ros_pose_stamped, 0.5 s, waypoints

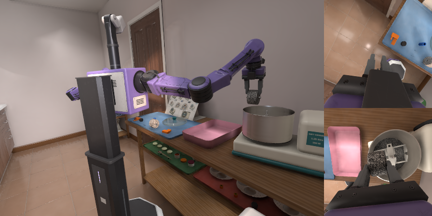R 315 -706 332, 25 -3 -97, -15 -99 -1, 48. L 427 460 294, 35 0 -94, 0 -100 0, 20. Base. Camera -638 -767 463, 81 54 -22, 54 -84 -7
right_pose: {position: {x: 0.3152, y: -0.7058, z: 0.3316}, orientation: {x: 0.989, y: -0.077, z: 0.127, w: 0.006}}
right_gripper: {position: 0.0477}
left_pose: {position: {x: 0.4267, y: 0.4601, z: 0.2941}, orientation: {x: 0.985, y: -0.002, z: 0.175, w: 0.001}}
left_gripper: {position: 0.0197}
base: {forward: 0.0000, left: 0.0000, turn_left: 0.000}

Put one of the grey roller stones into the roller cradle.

right_pose: {position: {x: 0.2945, y: -0.8207, z: 0.2966}, orientation: {x: 0.987, y: -0.064, z: 0.145, w: 0.009}}
right_gripper: {position: 0.0377}
left_pose: {position: {x: 0.4265, y: 0.4609, z: 0.2938}, orientation: {x: 0.985, y: -0.002, z: 0.175, w: 0.001}}
